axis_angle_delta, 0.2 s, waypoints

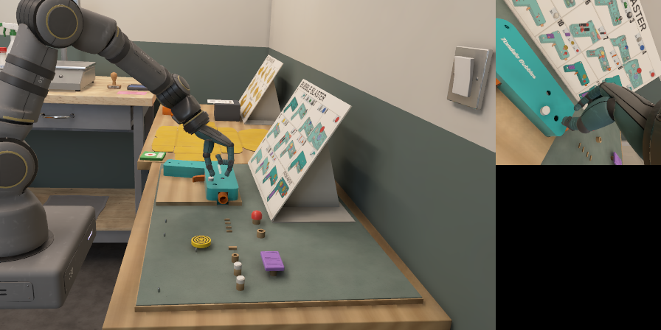R 455 231 87, 3 -17 -98, 100 3 2, 11, tips 19 23 105, 13 58 106, 6 37 62. Base. Camera 402 -820 442, 11 95 -30, 99 -10 5

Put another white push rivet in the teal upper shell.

position: 0.5 -7.7 0.2; rotation: -0.20 -0.74 -0.64 0.1; gripper: 1.3; thumb: -0.6 -0.2 -0.1; index: 0.0 0.0 0.0; middle: 0.0 0.0 -0.1
base: 0.0 -0.1 0.0
